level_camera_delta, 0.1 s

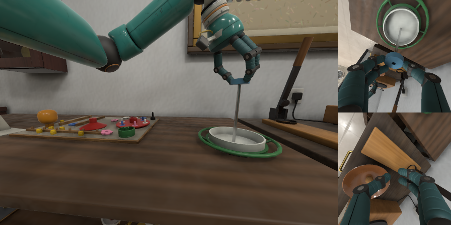R 520 -12 294, -13 92 38, -53 -39 75, 15, tips 0 -17 145, 12 16 147, -12 16 147. L 188 -43 316, 48 87 5, -34 14 93, 31, tips 0 25 146, 12 -27 147, -12 -20 145. Base. Head 31 10. Camera 148, 0 17 99, 100 0 0

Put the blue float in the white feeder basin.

R500500500500500500499t500500500i500500500m500500500 L500501500500500500485t500493498i500509497m500502499 B500500500 E499500
